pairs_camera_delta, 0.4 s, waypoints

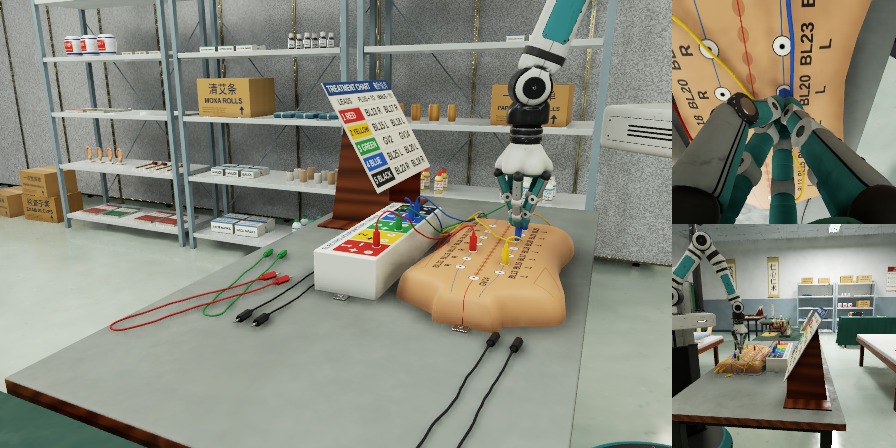R 365 -13 1083, 1 96 26, 13 26 -96, 3, tips 0 -10 147, 7 -2 151, 6 6 151, -6 6 149, -7 -3 151. Base. Camera 395, -1 -96 -27

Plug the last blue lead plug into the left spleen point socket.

position x=+1 y=+11 z=+3 rotation rx=+0.2 ry=+0.0 rz=-0.1 grip=+13 thumb thumb_x=+0 thumb_y=+16 thumb_z=-11 index index_x=-29 index_y=+9 index_z=-19 middle middle_x=-20 middle_y=-25 middle_z=-19 ring ring_x=+18 ring_y=-21 ring_z=-18 little little_x=+29 little_y=+10 little_z=-19 | base forward=+0 left=+0 turn_left=+0.0
